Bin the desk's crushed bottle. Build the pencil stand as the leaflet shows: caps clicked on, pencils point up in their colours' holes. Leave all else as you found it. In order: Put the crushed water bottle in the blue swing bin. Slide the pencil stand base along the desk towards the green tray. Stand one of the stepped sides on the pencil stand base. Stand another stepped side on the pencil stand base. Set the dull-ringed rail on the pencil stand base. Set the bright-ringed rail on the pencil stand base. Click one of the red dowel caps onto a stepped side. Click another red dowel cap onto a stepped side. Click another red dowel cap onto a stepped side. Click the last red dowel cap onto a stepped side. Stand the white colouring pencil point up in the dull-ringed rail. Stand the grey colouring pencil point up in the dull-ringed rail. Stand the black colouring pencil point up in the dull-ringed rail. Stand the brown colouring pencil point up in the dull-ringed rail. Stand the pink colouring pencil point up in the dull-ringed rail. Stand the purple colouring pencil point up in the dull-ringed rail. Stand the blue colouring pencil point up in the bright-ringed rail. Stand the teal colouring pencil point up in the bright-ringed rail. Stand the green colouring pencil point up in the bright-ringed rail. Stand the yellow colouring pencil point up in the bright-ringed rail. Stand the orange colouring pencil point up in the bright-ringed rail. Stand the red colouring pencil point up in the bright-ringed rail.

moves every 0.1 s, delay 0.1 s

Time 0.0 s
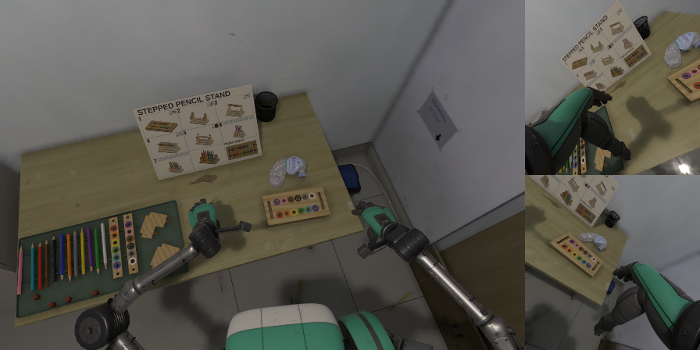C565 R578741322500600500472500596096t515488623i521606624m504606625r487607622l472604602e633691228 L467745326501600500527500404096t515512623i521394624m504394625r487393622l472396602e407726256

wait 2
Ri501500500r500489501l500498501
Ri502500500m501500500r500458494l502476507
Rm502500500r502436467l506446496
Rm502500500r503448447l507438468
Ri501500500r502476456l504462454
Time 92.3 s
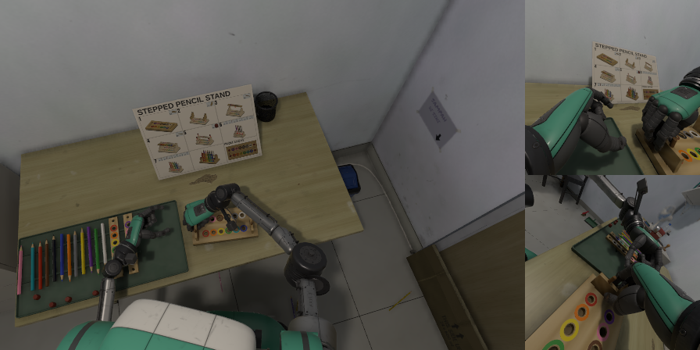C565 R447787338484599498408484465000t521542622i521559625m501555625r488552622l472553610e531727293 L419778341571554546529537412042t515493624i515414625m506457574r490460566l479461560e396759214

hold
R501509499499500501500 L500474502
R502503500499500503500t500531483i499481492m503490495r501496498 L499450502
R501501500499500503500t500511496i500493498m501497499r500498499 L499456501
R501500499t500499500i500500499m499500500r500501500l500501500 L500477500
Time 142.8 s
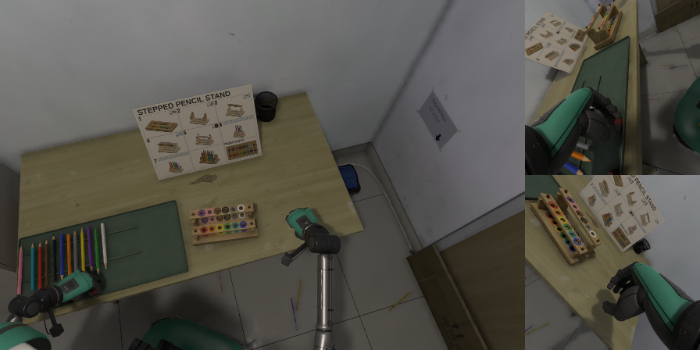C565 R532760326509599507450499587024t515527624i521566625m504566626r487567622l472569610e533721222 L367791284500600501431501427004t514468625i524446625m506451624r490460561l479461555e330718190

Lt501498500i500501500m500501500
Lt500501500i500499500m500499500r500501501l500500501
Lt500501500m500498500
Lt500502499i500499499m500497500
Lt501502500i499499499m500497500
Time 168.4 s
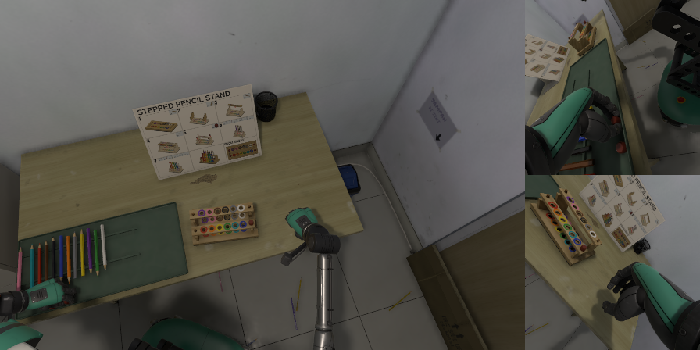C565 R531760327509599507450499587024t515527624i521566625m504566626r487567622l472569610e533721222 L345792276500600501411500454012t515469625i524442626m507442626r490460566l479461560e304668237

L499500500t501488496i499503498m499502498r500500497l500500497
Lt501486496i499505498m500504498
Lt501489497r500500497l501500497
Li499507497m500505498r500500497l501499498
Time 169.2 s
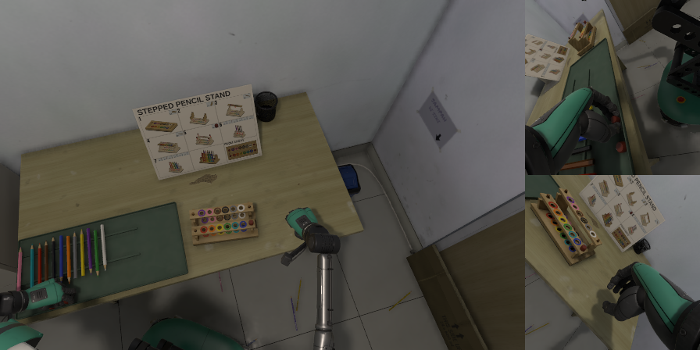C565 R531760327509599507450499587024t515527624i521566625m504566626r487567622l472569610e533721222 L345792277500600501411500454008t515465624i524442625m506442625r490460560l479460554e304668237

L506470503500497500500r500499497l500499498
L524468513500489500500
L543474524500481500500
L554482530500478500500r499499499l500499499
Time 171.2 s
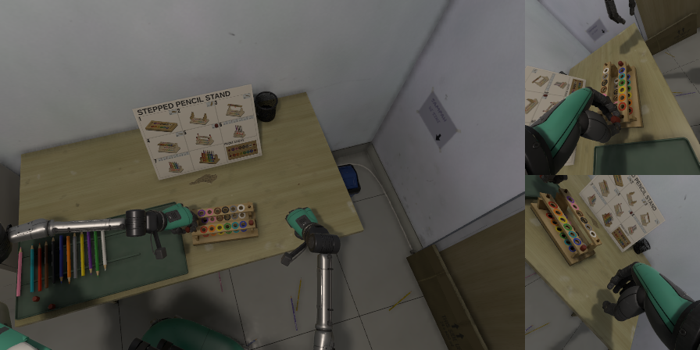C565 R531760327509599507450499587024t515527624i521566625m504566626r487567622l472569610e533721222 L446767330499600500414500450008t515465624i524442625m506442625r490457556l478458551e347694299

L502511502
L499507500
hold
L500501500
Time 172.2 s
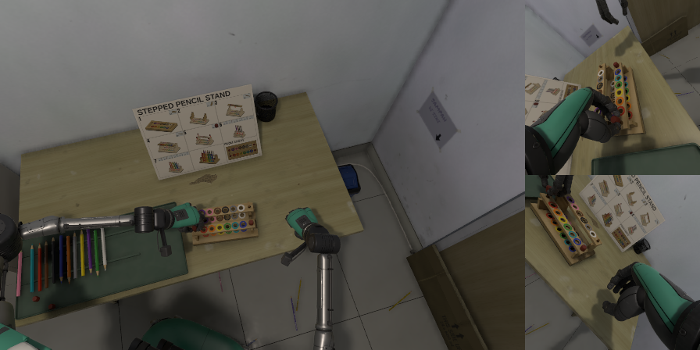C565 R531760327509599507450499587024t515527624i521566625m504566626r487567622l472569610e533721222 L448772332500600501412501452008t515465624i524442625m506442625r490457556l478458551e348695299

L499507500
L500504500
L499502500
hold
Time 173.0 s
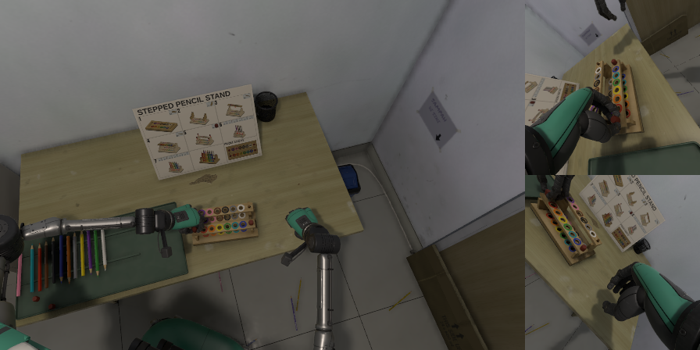C565 R531760327509599507450499587024t515527624i521566625m504566626r487567622l472569610e533721222 L448774332500600501412501452008t515465624i524442625m506442625r490457556l478458551e349696299

Lt500497499i500502499m500501499
Lt500501500i500499500m500499500
Lt500501500m500499500
Lt500502500i500498500m500498500
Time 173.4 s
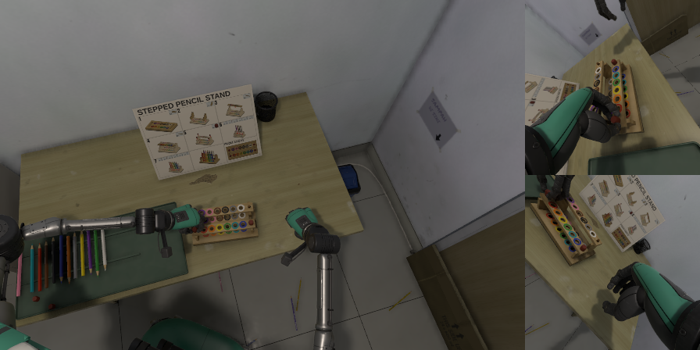C565 R531760327509599507450499587024t515527624i521566625m504566626r487567622l472569610e533721222 L448774332500600501412501452011t515467624i525441625m506441625r490457556l478458551e349696299

Lt500502500i500498500m500497500
Lt500504500i500496500m500496500
Lt500503500i500496500r500501502l500501501
Li499497500m500498500r500502504
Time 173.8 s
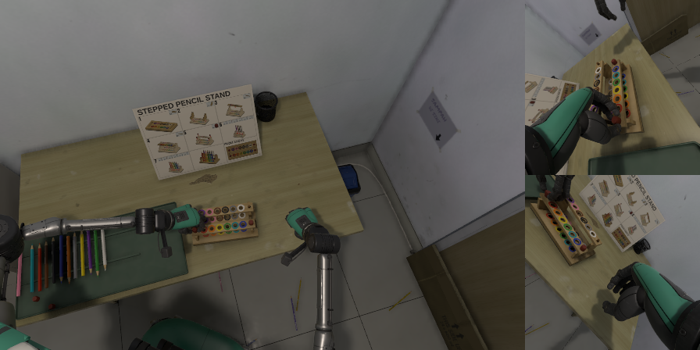C565 R531760327509599507450499587024t515527624i521566625m504566626r487567622l472569610e533721222 L448774332500600501412501452016t515469624i525439625m506438625r490457556l478458551e349696299

Lr500503505l500502505
L500498500m500499500r500501506l500501504
L501491501
L504485502r500499503l501500502
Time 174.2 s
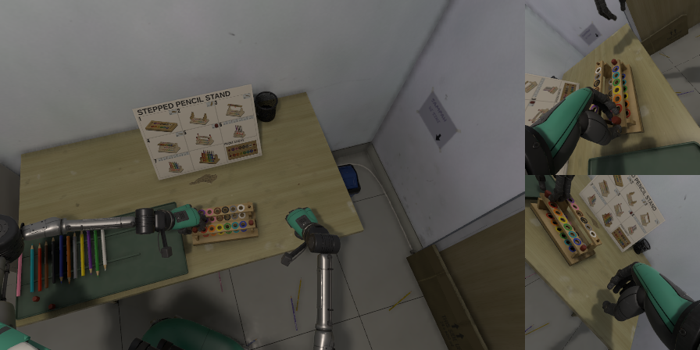C565 R531760327509599507450499587024t515527624i521566625m504566626r487567622l472569610e533721222 L448774332500600501412501452020t515471624i524436625m506436625r490459562l478460556e349695299

L510488505r500500502
L514497507i500499500r500500502l500500502
L510506505l500500502
L504512502r500501501
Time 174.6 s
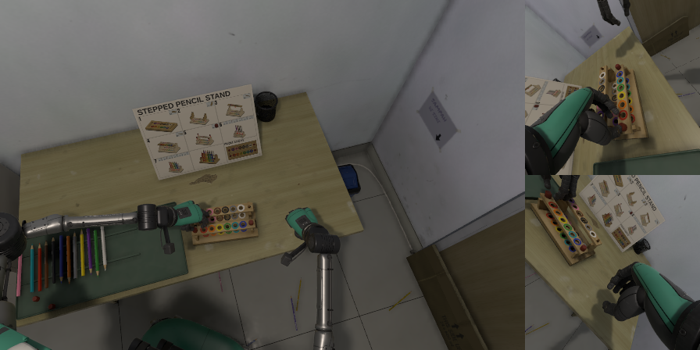C565 R531760326509599507450499587024t515527624i521566625m504566626r487567622l472569610e533721222 L452771334500600501412501452021t515471624i524435625m506435625r490459565l478460558e353695301

L500514500r500501501
L498518500t499500500l501500501
L498520500
L498521500t500500501
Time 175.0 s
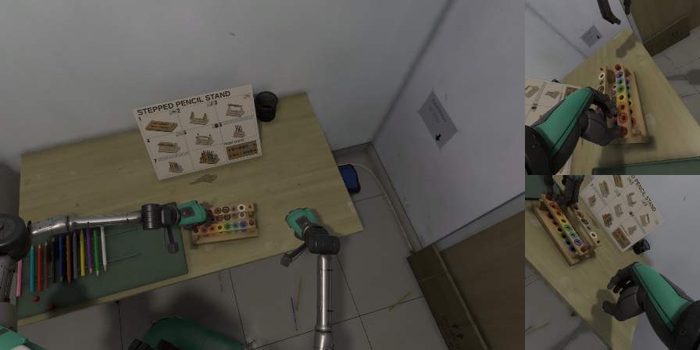C565 R531759326509599507450499586024t515527624i521566625m504566626r487567622l472569610e533721222 L453772334501600501412501452021t515471624i524435625m506435625r490460566l479460559e354696301

L497522501
L496520501
L495509500
L493499498e492496498
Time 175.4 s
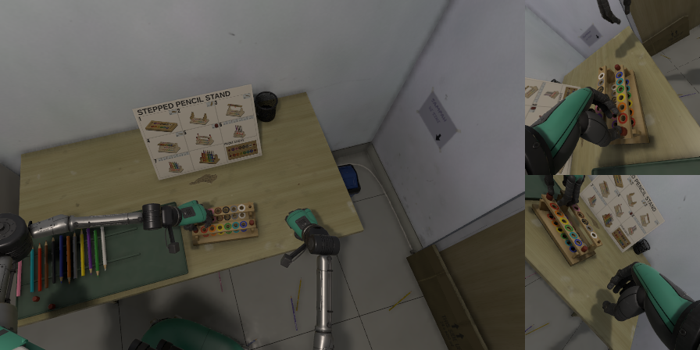C565 R531759326509599507450499587024t515527624i521566625m504566626r487567622l472569610e533721222 L453772334500600501412500453022t514471624i524435625m506435625r490460566l479460559e354696301

L489498496t501502502
L486501493
L489508493t501501500
L495511496t500500499
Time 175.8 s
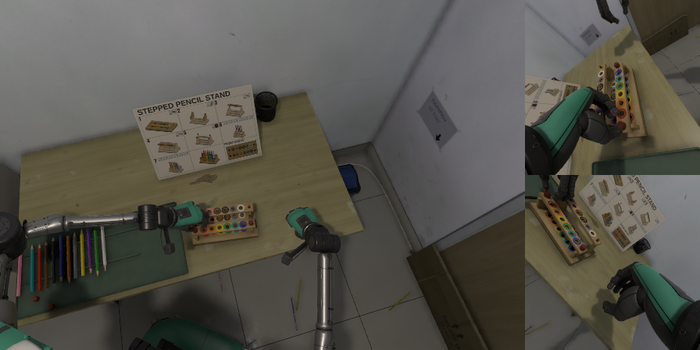C565 R531760327509599506450499587024t515527624i521566625m504566626r487567622l472569610e533721222 L448772332500600501412500452022t515472625i524435625m506435625r490460566l479460559e349695299

L499509500
hold
hold
L500499499t500497500i500502500m500502500
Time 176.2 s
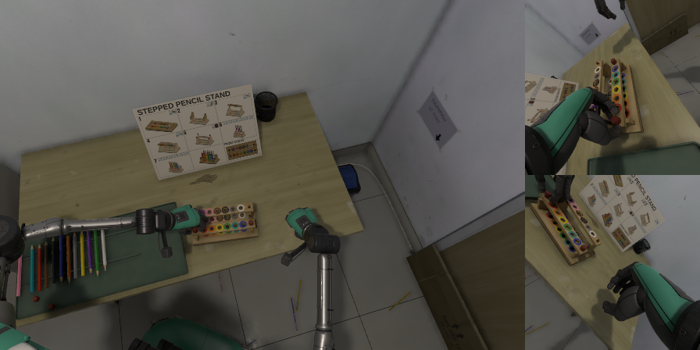C565 R531760327509599507450499587024t515527624i521566625m504566626r487567622l472569610e533721222 L448775332500600501412501452022t515472624i524435625m506435625r490460566l479460559e349696299

L500499499t500495500i500505500m500504500
Lm500504500
Lt500496500i500505500m500504500
Lt500496500i500505500m500504500
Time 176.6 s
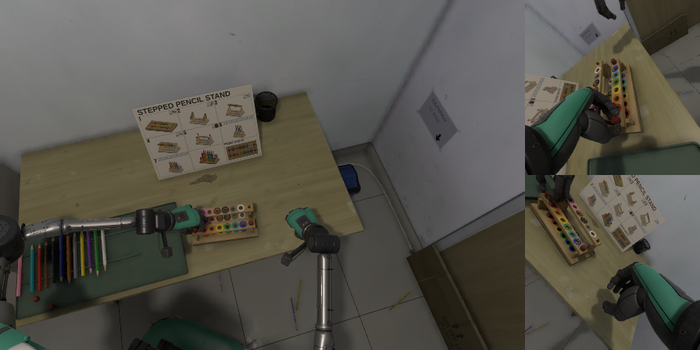C565 R531760327509599507450499587024t515527624i521566625m504566626r487567622l472569610e533721222 L448775332500600501412501452014t515468624i524439625m506439625r490460566l479460559e349696299

Lt500501500i500505500m500504500
Li500500499m500505500
Lt500495498i499502499m500501499
Lt501488497i499503499m500501499r500499498l500500498
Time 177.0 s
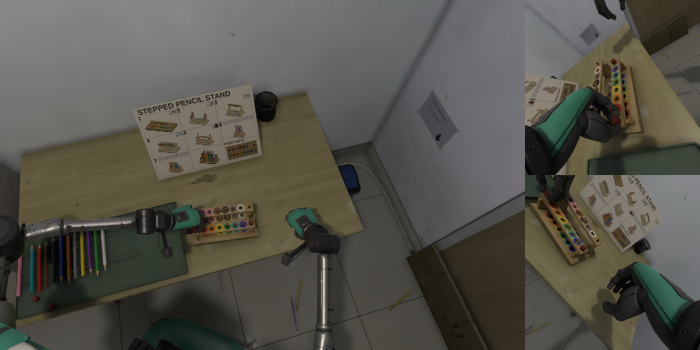C565 R531760327509599507450499587024t515527624i521566625m504566626r487567622l472569610e533721222 L448775332500600501412501452012t515469625i524442625m506443626r490460566l479460559e349696299

Li499504499r500500497
Lt501491498m500502499l500500497
L500499500i499505498m500504498r500500497
L500498500r500500497l501500498
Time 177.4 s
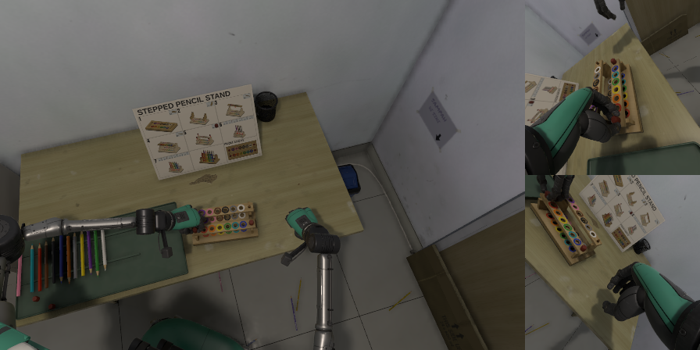C565 R531760327509599507450499587024t515527624i521566625m504566626r487567622l472569610e533721222 L448775332500600501412501452010t515465624i524441626m506441625r490460563l479460557e349696299

L500497500r500500497l501499498
L500497500
L500497500t500490497i499506498r500500497l500500498
Lt501489497m500505498l500500498
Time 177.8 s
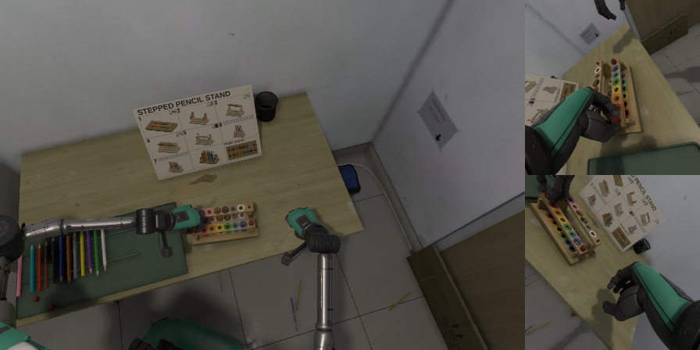C565 R531760327509599507450499587024t515527624i521566625m504566626r487567622l472569610e533721222 L448775332500600501412501452010t515466624i524441625m506441625r490460560l479460555e349696299

Lr500499497l500500498
Ll500499498
hold
L500501500r499499499
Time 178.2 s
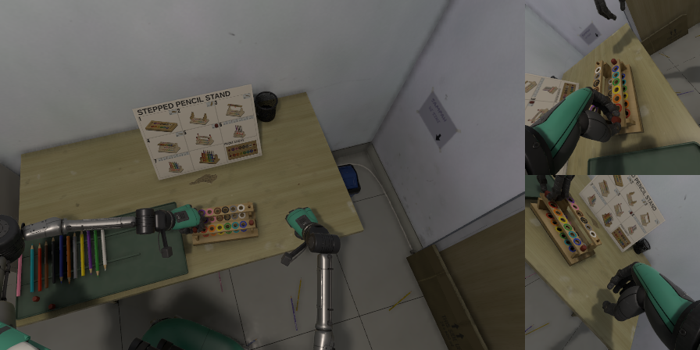C565 R531760327509599507450499587024t515527624i521566625m504566626r487567622l472569610e533721222 L448775332500600501412501452009t515466624i524441625m507441625r491459557l479459552e349696299

L500503500t500492497i499505498m500504498
Lt500497499i500502499m500501499r500499500
Lt500501500i500499500m500499500r501501500
L500499500t500501500i500498500m500498500
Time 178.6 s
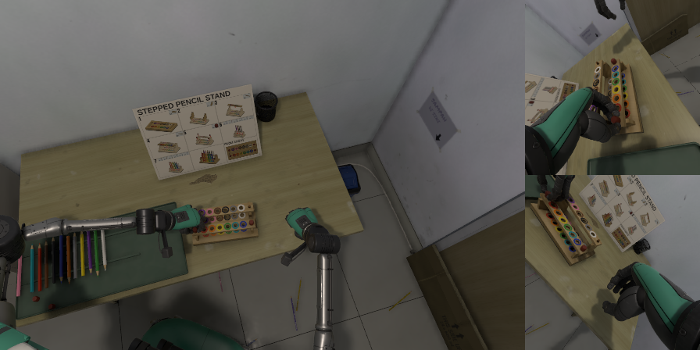C565 R531760326509599507450499587024t515527624i521566625m504566626r487567622l472569610e533721222 L448775332500600501412501452010t515466624i524441625m507441625r490458557l479459552e349696299

L500495499t500502500i500497500m500497500
L500481499t500502500i500497500m500497500
L496469498499500500500t500505500i500496500m500496500r500500502l500501501
L481471491492500498500t500504500r499500504
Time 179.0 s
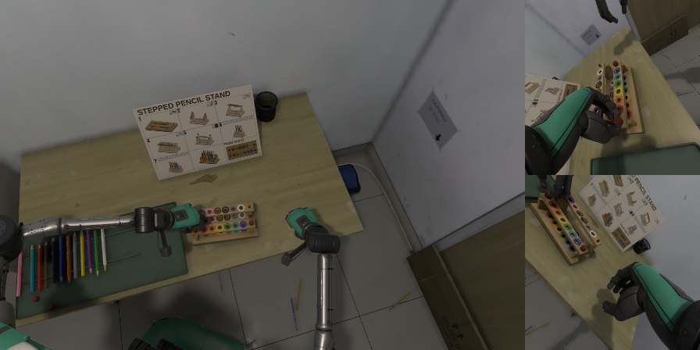C565 R531760327509599506450499587024t515527624i521566625m504566626r487567622l472569610e533721222 L448770332500600501412501452016t515469624i524438625m507438625r491460557l479459552e348695299

L463482482485500496500t500502500r499501504l500502505
L449495477481500494500r499500506l500501504
L443506473480500494500r500500504
L442511471482500495500r500499503l500500502
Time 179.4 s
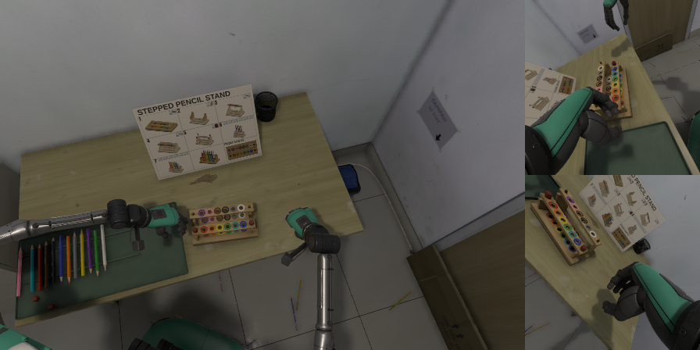C565 R531760327509599507450499587024t515527624i521566625m504566626r487567622l472569610e533721222 L432764324506598481412496453021t515471624i524436625m507435625r490460563l478461556e335690292

L443512470486500496500r500500502
L442512470491500498500r500500502l501500502
L442512468495500499500
L442511468497500500500l500500502
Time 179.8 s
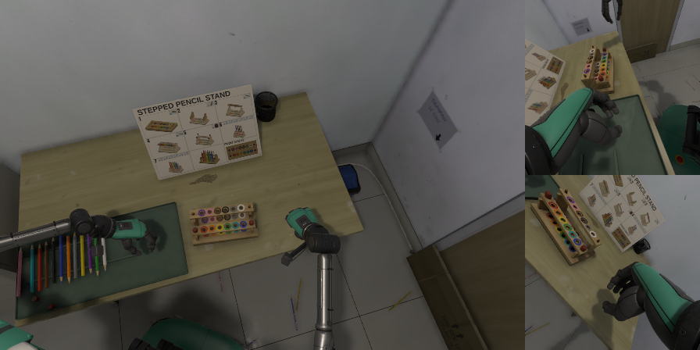C565 R531760327509599507450499587024t515527624i521566625m504566626r487567622l472569610e533721222 L408769311511593465412493454021t515471624i524436625m507435625r490460566l479461558e318689277

L443511468
L443511469l500500501
L443511469500500500500e483484456
L443510469502500501500
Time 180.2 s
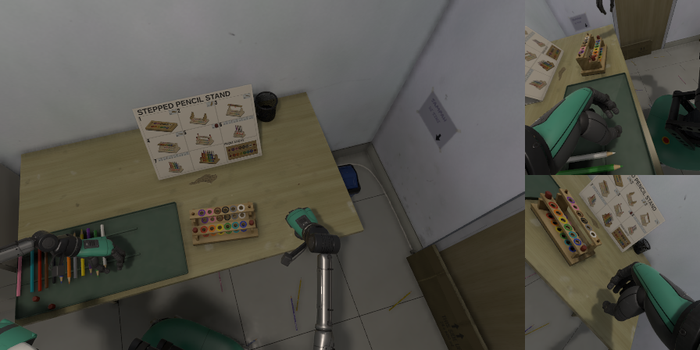C565 R531760327509599507450499587024t515527624i521566625m504566626r487567622l472569610e533721222 L380774297511593464412492453021t515471624i524436625m507435625r490460566l478461559e306680254

L444510469505500502500
L444511467508501503500
L445510467511501503500
L445510467515500505500
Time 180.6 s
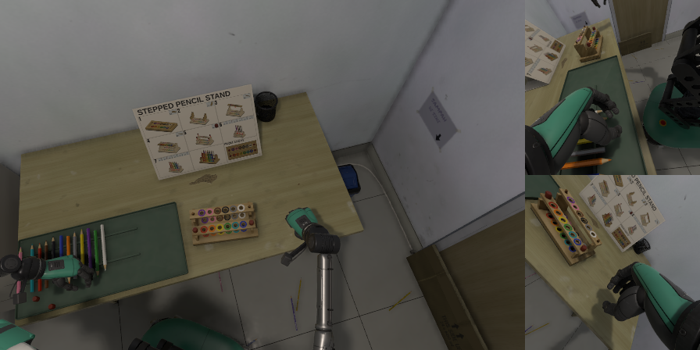C565 R531760327509599507450499587024t515527624i521566625m504566626r487567622l472569610e533721222 L356779284508596475412495453021t515471624i524436625m507435625r490460566l479461559e303674233

L446510468517500506500
L457508474515501505500
L469506481512501504500
L481504489508501502500
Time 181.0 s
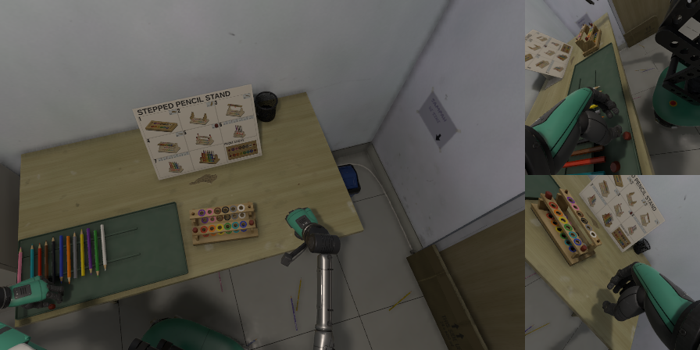C565 R531760326509599507450499587024t515527624i521566625m504566626r487567622l472569610e533721222 L337783274502600496412500452021t515471624i524436625m507435625r490460566l479461559e307673210

L489502494504500501500
L495501498
L498500499500500501500
hold
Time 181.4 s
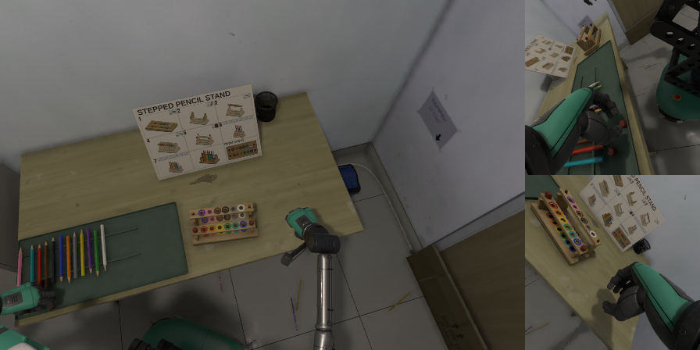C565 R531760327509599507450499587024t515527624i521566625m504566626r487567622l472569610e533721222 L334783272501600500412501452021t515471624i524436625m507435625r490460566l479461559e308674206

hold
hold
L499509501
L499517503501500500500
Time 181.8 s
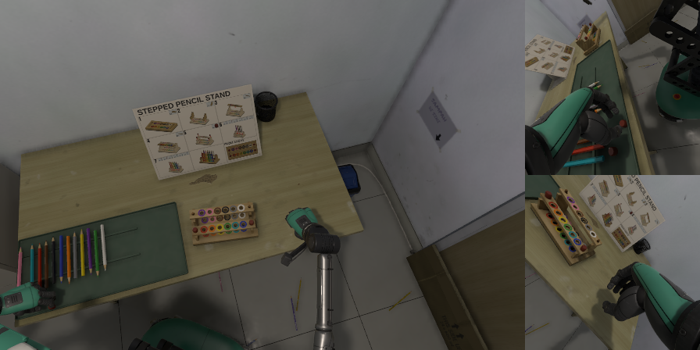C565 R531760326509599507450499587024t515527624i521566625m504566626r487567622l472569610e533721222 L334785272500600500412500452021t515471624i524436625m507435625r490460566l479461559e308675207

L499517503
L499512501
L500510499
L501509500
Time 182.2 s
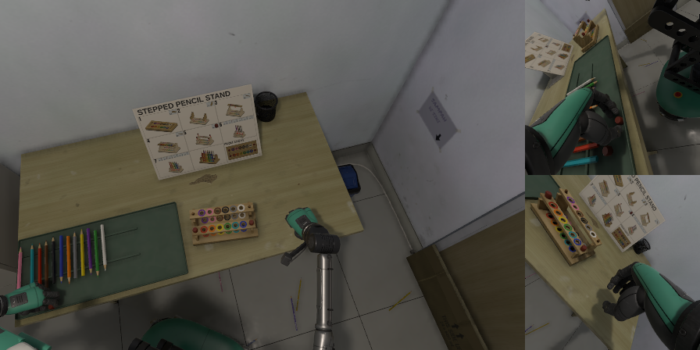C565 R531760327509599507450499587024t515527624i521566625m504566626r487567622l472569610e533721222 L333791273500600501412501452021t515471624i524436625m507435625r490460566l479461559e307680209

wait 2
L500500500
hold
Lt500497500i499502500m500502500
Lt500495500i499504500m500505500
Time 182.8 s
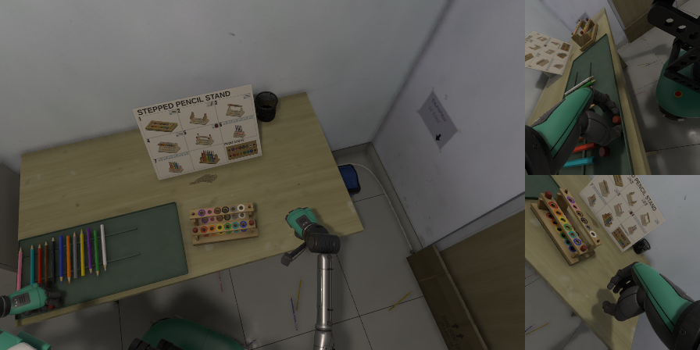C565 R531760327509599507450499587024t515527624i521566625m504566626r487567622l472569610e533721222 L333792273500600501412501452021t515471624i524436625m507435625r490460566l479461559e307681209

Lt500495500i500504500
Lt500495500i500504500m500505500
Lt500497500m500505500
Lt500501500i500499500m500505500
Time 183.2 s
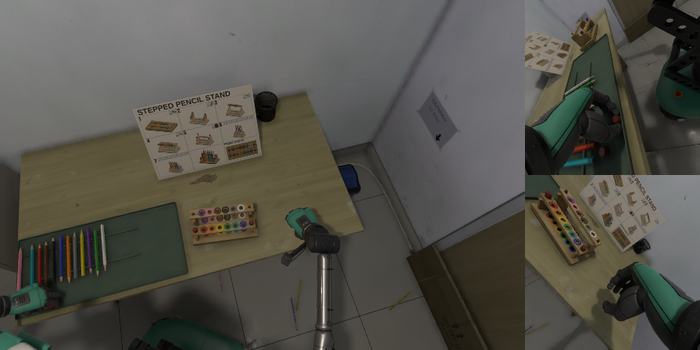C565 R531760327509599507450499587024t515527624i521566625m504566626r487567622l472569610e533721222 L333792273500600501412501452012t515467625i524439626m507441625r490460566l479461559e307681209

Li500499500m500505500
Lm500505500
Lt500493498i499503499m499501499
Lt501492498i499504499r500500497l500500498
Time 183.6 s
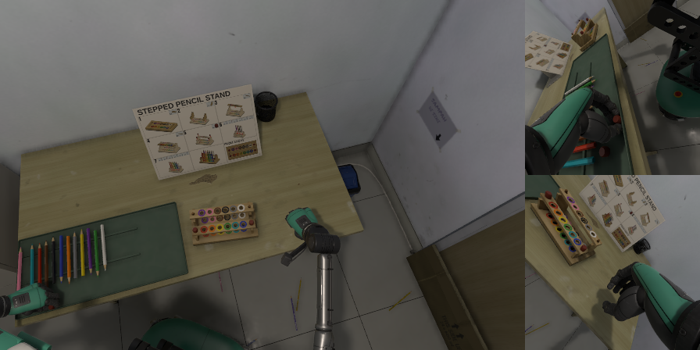C565 R531760327509599507450499587024t515527624i521566625m504566626r487567622l472569610e533721222 L333792273500600501412501452011t515468625i524438626m507446625r490460566l479461559e307681209

Lm500499499
Li500504499r500500497l501500497
Li500505499r500500497
Ll501499498
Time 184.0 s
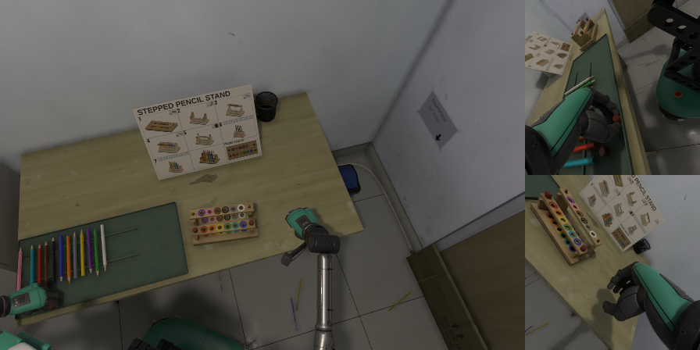C565 R531760327509599507450499587024t515527624i521566625m504566626r487567622l472569610e533721222 L333792273500600501412501452007t515465624i524438626m506446624r490460563l479461557e307681209

Lm500501500r500499498l500499498
Lt501495499r500499498
L499499502l500499498
L498499505t501494499i499505499r500499498
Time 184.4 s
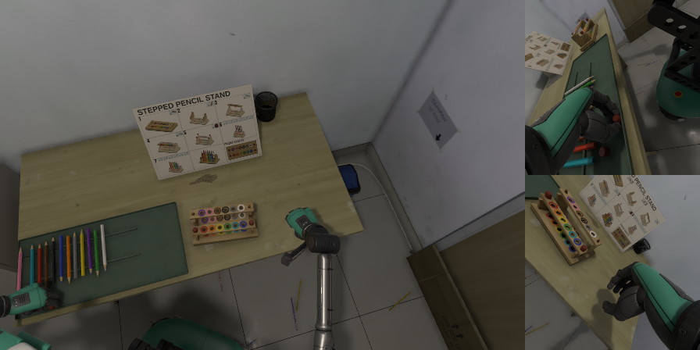C565 R531760327509599507450499587024t515527624i521566625m504566626r487567622l472569610e533721222 L333792273500600501412501452007t515465624i524439626m506446624r490459560l479460555e307681209

L498500507i498506498m500501499
L498500506t501495499i499505499
Lt501499500i500502500m500501500r500500501
Lt500501500i501499500m500499501
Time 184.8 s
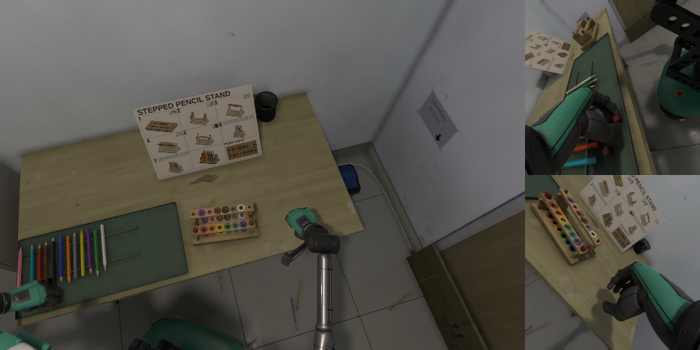C565 R531760327509599507450499587024t515527624i521566625m504566626r487567622l472569610e533721222 L333792276500600501412501452007t514465624i524439626m506447624r490458559l479459553e306682211

Lt500501500i500498500m500498501
L500500500t500502499i500498499m500497500
Lt500503500i500497500m500496500
Lt500504500i500496500m500495500
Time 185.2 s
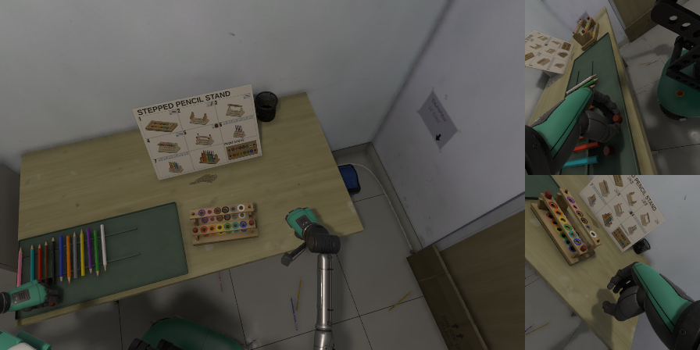C565 R531760326509599507450499587024t515527624i521566625m504566626r487567622l472569610e533721222 L333792276500600501412501452010t514466624i525437626m506445625r490459560l479459553e306682211

Li499498500m500493500r500500502l500501502
Lt501502500i499501500r500501504
Lr500501505
Lm500498501r500501503l500500502
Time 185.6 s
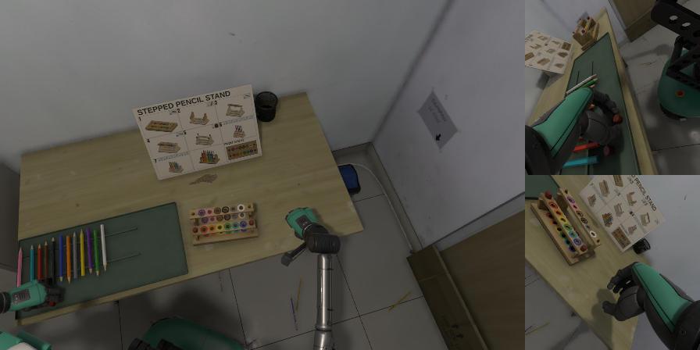C565 R531760327509599507450499587024t515527624i521566625m504566626r487567622l472569610e533721222 L333792276500600501412501452019t514470624i524435626m507438625r491459563l479460555e306682211

L501500498r499500502
L502500497t500497500i500504499m500502500r499500502l500501504
L502500497t500495500i500507499m500505500
Li500506500m500505500r500500501
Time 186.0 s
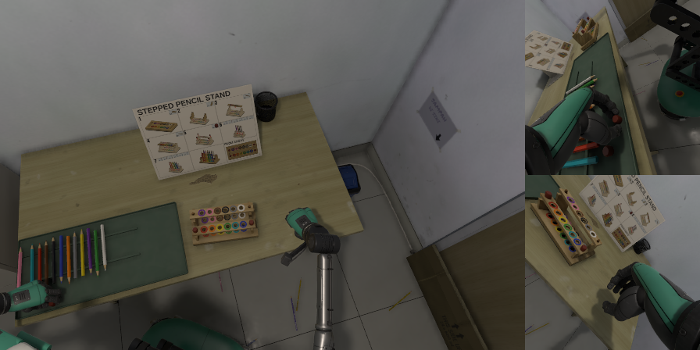C565 R531760327509599507450499587024t515527624i521566625m504566626r487567622l472569610e533721222 L333792275500600501412501452018t515470624i524437626m507437625r490460565l478460557e306681210

Lt500498500i500502500m500505500
Lt500501500i500499500m500505500
Lm500505500
Lt501495499i499504499m500501499
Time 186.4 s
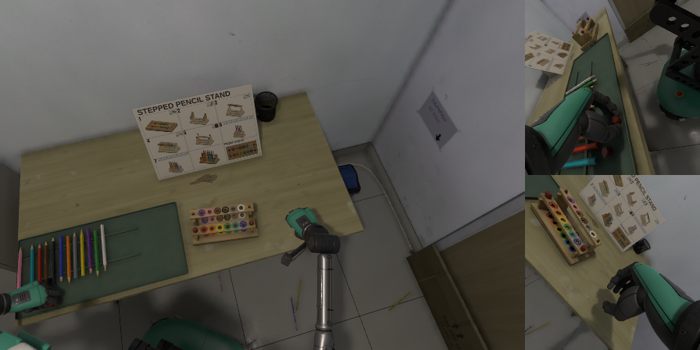C565 R531760327509599507450499587024t515527624i521566625m504566626r487567622l472569610e533721222 L333792275500600501412501452012t515468625i524440626m507443626r490460566l478461560e306681210

Lt501491498i499506499m499501498r500500498l501500498
Lt501487496i499508498m499503497r500500497
Ll501499497
Lt502493498i499507498m500501500r500500497
